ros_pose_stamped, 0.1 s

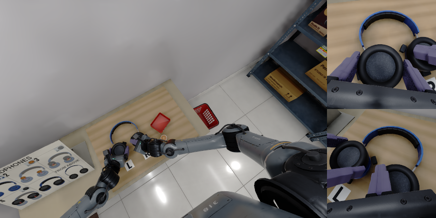R 413 63 73, 57 48 -66, 64 -77 -1, 0. L 411 153 72, 62 -27 -74, -40 -91 0, 88. Base. Camera 209 -28 939, 31 -18 -93, -50 -86 0
right_pose: {position: {x: 0.4134, y: 0.0632, z: 0.0731}, orientation: {x: -0.859, y: -0.308, z: -0.385, w: 0.141}}
right_gripper: {position: 0.0000}
left_pose: {position: {x: 0.4108, y: 0.1534, z: 0.0717}, orientation: {x: 0.912, y: -0.193, z: 0.355, w: 0.074}}
left_gripper: {position: 0.0885}
base: {forward: 0.0000, left: 0.0000, turn_left: 0.000}

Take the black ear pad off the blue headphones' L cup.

right_pose: {position: {x: 0.4084, y: 0.0597, z: 0.0615}, orientation: {x: -0.863, y: -0.311, z: -0.373, w: 0.135}}
right_gripper: {position: 0.0005}
left_pose: {position: {x: 0.4091, y: 0.1535, z: 0.0715}, orientation: {x: 0.912, y: -0.193, z: 0.354, w: 0.074}}
left_gripper: {position: 0.0787}
base: {forward: -0.0002, left: 0.0002, turn_left: 0.000}
